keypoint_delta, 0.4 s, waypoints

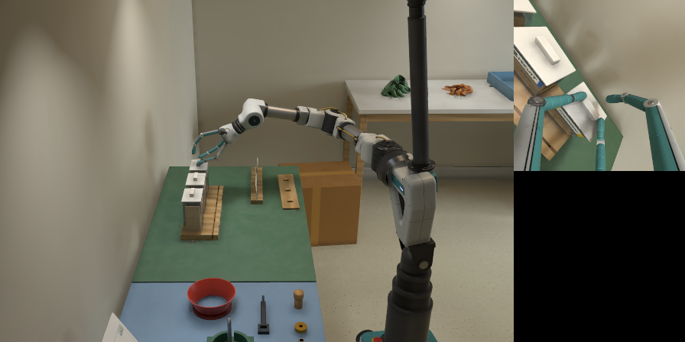R -250 961 2173, -80 60 0, -28 -37 88, 48, tips 0 -34 199, 18 11 197, -30 21 199. Base. Camera 1156, 0 43 90, 100 0 0

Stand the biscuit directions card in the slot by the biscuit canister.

R513473500506504476522530526t500494500i516509502m495499500 B500500500
